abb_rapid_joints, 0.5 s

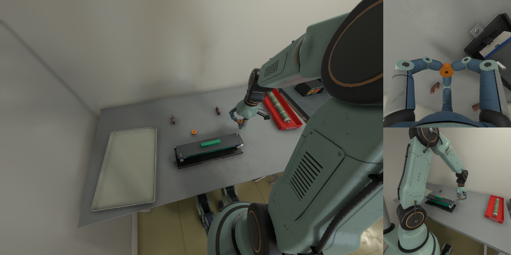R joints 20 8 118 6 43 -123, 363 -135 65, 1 0 -100, -15 99 0, 21, tips 0 -19 132, 15 9 132, -16 9 132. Torso joints 153. Base. Head -14 56. Camera 52 193 591, 54 -14 -83, -24 -97 0
MoveAbsJ [20.2,7.9,117.9,6.0,43.2,-122.8], vmax, fine, tool0;
g_MoveTo 20.9;
Set_thumb [0.0,-19.1,131.6];
Set_index [15.4,9.2,131.6];
Set_middle [-15.9,9.2,131.8];
Set_torso [152.6];
Set_base [0.0,0.0,0.0];
Set_head [-14.1,56.0];

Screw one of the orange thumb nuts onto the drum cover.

MoveAbsJ [16.4,-5.3,128.3,4.8,46.1,-155.7], vmax, fine, tool0;
g_MoveTo 6.1;
Set_thumb [0.0,-15.4,129.4];
Set_index [8.7,5.4,127.8];
Set_middle [-9.9,5.9,127.6];
Set_base [-0.2,0.1,0.0];
